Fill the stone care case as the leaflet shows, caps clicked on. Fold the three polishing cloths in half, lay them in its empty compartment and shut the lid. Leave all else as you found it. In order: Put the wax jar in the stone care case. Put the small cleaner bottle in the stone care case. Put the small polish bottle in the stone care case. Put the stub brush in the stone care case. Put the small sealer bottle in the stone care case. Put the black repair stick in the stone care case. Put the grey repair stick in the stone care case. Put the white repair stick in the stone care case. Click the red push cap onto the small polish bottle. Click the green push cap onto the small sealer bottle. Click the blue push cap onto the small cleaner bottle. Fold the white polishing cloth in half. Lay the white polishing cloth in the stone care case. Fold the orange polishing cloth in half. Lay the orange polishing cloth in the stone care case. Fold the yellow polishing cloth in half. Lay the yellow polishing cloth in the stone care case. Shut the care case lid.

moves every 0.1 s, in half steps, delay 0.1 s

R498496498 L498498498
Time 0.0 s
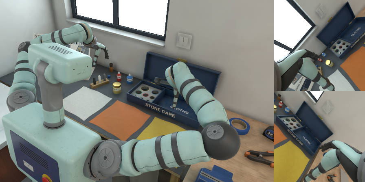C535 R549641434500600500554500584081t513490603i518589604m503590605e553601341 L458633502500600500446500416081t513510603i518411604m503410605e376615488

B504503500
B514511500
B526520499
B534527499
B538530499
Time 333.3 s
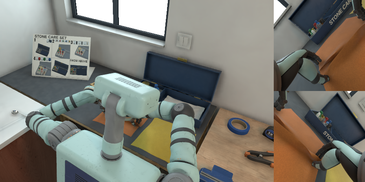C535 R506711471506600508557490582017t513525605i517554605m503554605e549642411 L464711499506600508443510419046t512490604i518431606m503431606e383688447

hold
L502500498500500500500
Lt501501501
L500500498
Lt501498501i500502500m500503500
L502502498t501495500i500503500m500502500
L502502500t501499500i500501500
Lt501493499i500504499m500502499
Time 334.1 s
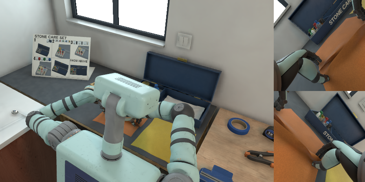C535 R506711471506600508557490582017t513525605i517554605m503554605e549642411 L464711499505600507443509419044t512489605i518433606m503433606e383688447

Lt502484498i500509499m500506499
L502500500t501496500i500502500m500503500
Rt501500499 Lt501489499i500505500m500503500
Lt500502500i500497500m500499500
Lt500499500i500499500m500501500
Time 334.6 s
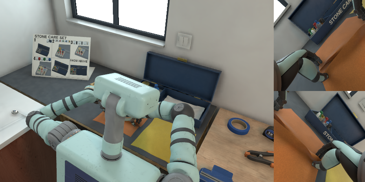C535 R506711471506600508557490582017t513525604i517554605m503554605e549642411 L464711499505600507443509419034t513484604i518439605m503437605e383688447

Rt500499500 Li500499500
Rt499500501 L502500500t500498500i500502500m500502500
Lt500496500i500502500m500501500
Lt501485497i500508499m500504499
L502500500t500499500i500500501m500500501
Lt501488498i500506499m500504499
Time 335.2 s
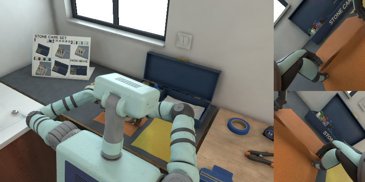C535 R506711471506600508557490582017t513525605i517554605m503554605e549642411 L464711500505600507443509419025t513479604i518443605m503440605e383688447

Lt500503501i500497501m500500501
Lt500501501i500501500m500502500
Lt500501500i500501500
L502500498t500494499i500506499m500503499
Rt499499500 Lt500501500i500501500m500501500
L502500500t501491498i500505499m500503499
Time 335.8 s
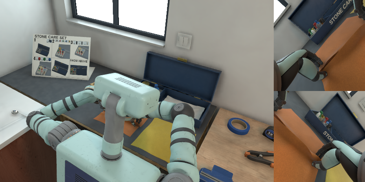C535 R506711471506600508557490582017t513525605i517554605m503554605e549642411 L464711500505600508443509419021t513478604i518446605m503443605e384688447

Lt500501501i500498501m500501501
Lt500495499i500503499m500501499
Lt501487497i500508498m500504499
Lt500500501i500500501m500502500
L502500498t500501501i500499501m500500501
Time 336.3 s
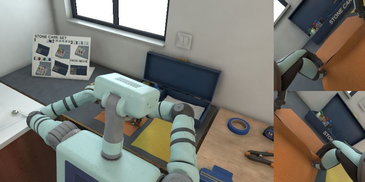C535 R506711471506600508557490582018t512524605i517554605m503554605e549642411 L465711500505600508443509419010t513471603i518451604m503446604e384688447

L502498498t500496499i500502499m500502500
Rt500500499 L502500498t499505501i500498500m500500501
Lt500506501
Lt500507502
Lt500507503
Rt500500501 Lt500508502
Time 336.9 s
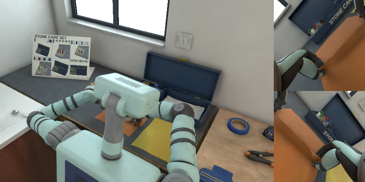C535 R506711471506600508557490582018t513524604i517554605m503554605e549642411 L465711500506600508443509419014t513472603i518446605m503446606e384688447

Lt500508502
Ri500498500m500498500 Lt500505501i500502500m500502499
Rt500502500m500499500 L500502498t500499500
R502500500t501509497i500493498m500496499 L502500500t500502501i500501500
R505500503t500503499i500498499m500499499 Lt500498500i500502500m500501500
Rt501510497i500495498m500497499 Lt500501500
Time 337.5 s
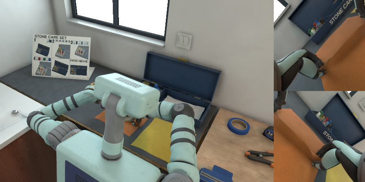C535 R506711471506600508557490582010t513528604i517550605m503552605e549643412 L465711501506600508443510419012t513472604i518448605m503447605e384688448

Rt500500501i500499501m500497501 Lt500496500i500505500m500504500
R502498500 Li500505500m500505500
Rt499499502i500499502m500496501 Li500505500
Rt500501501i500496500m500495500 Lt500501500i500505500m500505500
R502500498t500502501i500495500m500494500 Lt500501500i500505500m500505500
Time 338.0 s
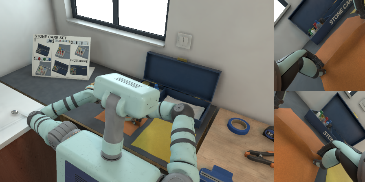C535 R506711472506600508557490582005t513531604i517548606m503548606e550643412 L465711500506600508443509419006t513471605i518453606m503452605e384688448

Rt500504500i500494499m500494499 L502500500i500506499m500505500
Rt499505500i500494499m500494499 Li500506498m500505500
Rt499502500i500494499m500493499 Li500506498m500505500
Rt499501499i500494498 Lm500506500
R502502498t500506498m501497498 Lt502485495i498508497m501505497
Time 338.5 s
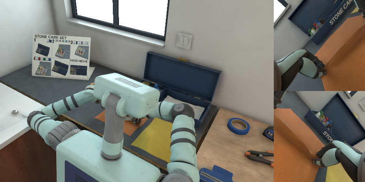C535 R506711472506600508557490582000t513531606i518544606m502543607e550643411 L465711501506600508443510419003t512473605i519458605m503457606e384688448

Rt501521492i498488495m502493496 Lt504470487i497517491m501510493
R502500498t504535483i497480490m502489493 Lt506460477i496524485m502514490
Rt505541475i497474485m501485491 Li497525485
Ri499473484 Li497524485
R502500498
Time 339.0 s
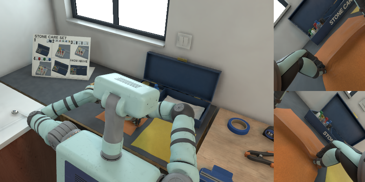C535 R506711472506600508557490582000t513533605i518543606m503541606e550643411 L465711501506600508443510419000t514471604i518459605m503460605e384688448

Lt504461477i496525484
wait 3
R502490498 L500492498m502512493
R502480498 L500482498
R502468500 L500468498i496526484
R500460498500498500500 L499458496500498500500
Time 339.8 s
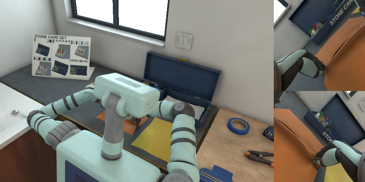C535 R506708472506600508557490582000t513533605i518543606m504541606e550640411 L465709501506600507443509419000t514471604i518459605m503462604e384686449

R499456496 L499454494
R502456498 L501454494t505461477m501511493
R504458497 L501456496500498502500
R506458499502498500500 L504458497e506476513
R508458499 L505458495500498500500
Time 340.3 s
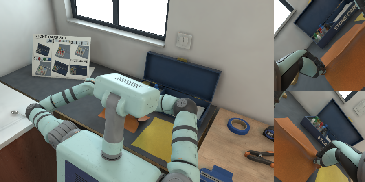C535 R507697472506600508556490582000t513533605i518543606m504540606e551633409 L465697500505600508444509418000t514470605i518459605m504462604e384677452

R510458496 L507458495i496527483
R512460496500498500500 L509460495
R516462496 L513460492500498500500
R519464495500498500500e519490491 L517462491
R521464495 L519462493500498500500
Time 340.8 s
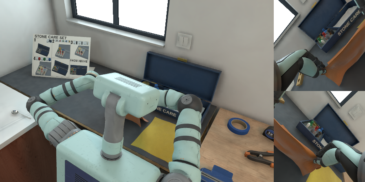C535 R510686472506599508555490583000t513533605i518543606m504540606e555627406 L468687499505600508445509417000t514470605i518459605m504462604e386668456

R523464494500498500500 L521462493
R523464494 L521462491500498500500
R519468495500498500500 L519468491500496498500
R517472495500498500500 L515472492
R514480496500498500500 L511478494
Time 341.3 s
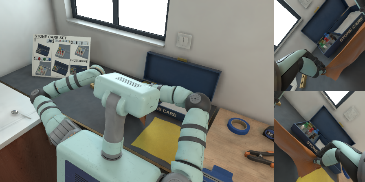C535 R516678471505600508553490584000t513533605i518543606m504540606e560623402 L473678498505600508448509415000t514470605i518459605m504462604e391661460

R508486497 L507484495
R504492497
hold
hold
hold
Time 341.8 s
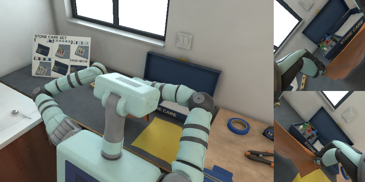C535 R517676471505600508552490585000t513533605i518543606m504540606e561622401 L474676497505600508448509415000t514470605i518459605m504462604e392660460

L502496498
hold
hold
hold
hold
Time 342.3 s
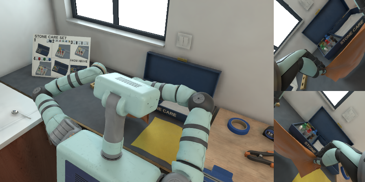C535 R517676471505600508552490585000t513533605i518543606m504540606e561622401 L475676498505600508448509415000t514470605i518459605m504462604e392660460

hold
hold
hold
hold
hold
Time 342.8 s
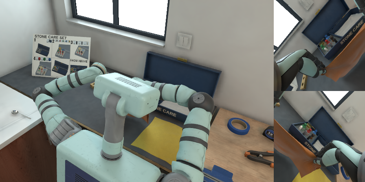C535 R517676471505600508552490585000t513533605i518543606m504540606e561622401 L475676498505600508448509415000t514470605i518459605m504462604e392660460

hold
hold
hold
hold
hold
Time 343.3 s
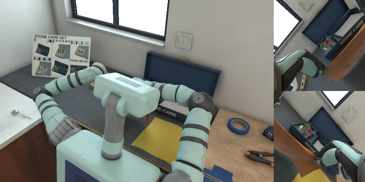C535 R517676471505600508552490585000t513533605i518543606m504540606e561622401 L475676498505600508448509415000t514470605i518459605m504462604e392660460

hold
hold
hold
R511496492 L511496492
R522494488 L522496486
R536494482 L536494482502500502500
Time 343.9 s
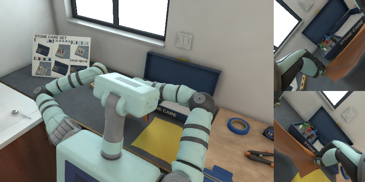C535 R519675470505600508552490585000t513533605i518543606m504540606e563622400 L477676497505600508448509415000t514470605i518459605m504462604e394660462

R545494479 L543492479e545512529
R547494478 L547492478
R547494478 L547494478
R547494477 L547494477
R545494477 L547494477
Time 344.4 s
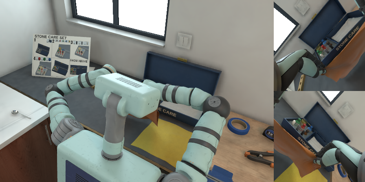C535 R532675465505599509552490585000t513533605i518543606m504540606e574620393 L489675492504600508448509415000t514470605i518459605m504462604e406661469

R547494478 L547494478
R548496480 L548494480
R548498482e539514476 L548496480
R548496482 L548496482
R550498484 L548496482
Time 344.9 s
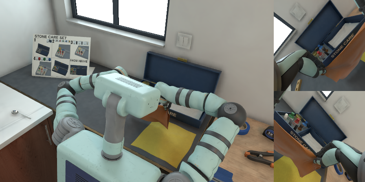C535 R545674460505600508552490585000t513533605i518543606m504540606e585622385 L503675487504600508448509415000t514470605i518459605m504462604e420660474

R548498486 L548498482
R548498486 L548498486e556510510
R550498486 L549498488e558512507
R549500488 L549500488
R547500491 L549500488
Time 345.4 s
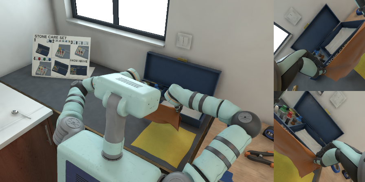C535 R559675458505600508552490585000t513533605i518543606m504540605e593624377 L517675484504600508448509415000t514470605i518459605m504462604e435661476

R546500495 L545500493
R542500499500500500500 L542500499
R538500508 L538502508
R537500515 L535500515
R534502521 L534502521
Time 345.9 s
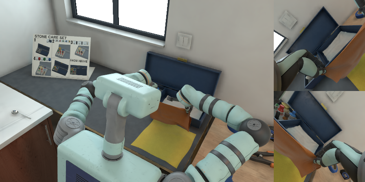C535 R571676459505600508552491585000t513533605i518543606m504540605e597627372 L529676485504600508448509415000t514470605i518459605m504462604e446662476

R531502528 L531504528
R528504534 L527504532
R526504536 L526504536
R524504539 L524504539
R524508539 L522506539
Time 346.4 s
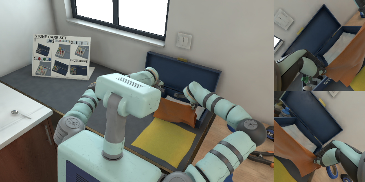C535 R580678469505600508552491585000t513533605i518543606m504540605e596630377 L537678495504600508448509415000t514470605i518459605m504462604e453664475

R524512537 L522512537502500498500
R522516535 L522516535504500497500
R519520533504500497500 L519520533504500497500
R519524531506500497500 L517524532504500497500
R519528529506500497500 L517528530505500495500
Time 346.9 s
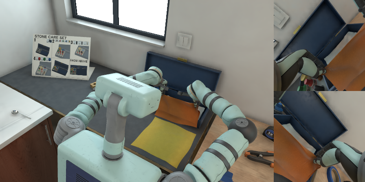C535 R586684480506599509552489585000t513533605i518543606m504540605e594636384 L543684506505599509448510415000t514470605i518459605m504462604e459668473

R516530528506500497500 L517530530
R516532526 L516532526504500497500
R516534524504500497500 L516536524506500497500
R514538522506500497500 L514538524
R514538522506500497500 L514536522504500497500
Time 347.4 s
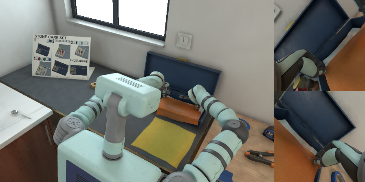C535 R591694488508599512552485584000t513533605i518542606m504540605e592644389 L548694514507599513448514416000t514470605i518459605m504462604e462672472

R514536522 L514534522506500497500
R516532524504500497500 L514534524
R518528527 L516530528502500498500
R519524529 L519522529
R517516530 L516516528
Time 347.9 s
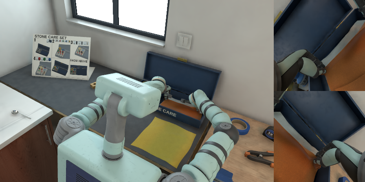C535 R596704496509599514552484584000t513533605i518542606m504540605e587653396 L553704522508599514448517416000t514470605i518459605m504462604e468674469

R516510526 L516510524
R511506517 L511504517
R505502509 L505500509
L503498504
R500498498502500500500
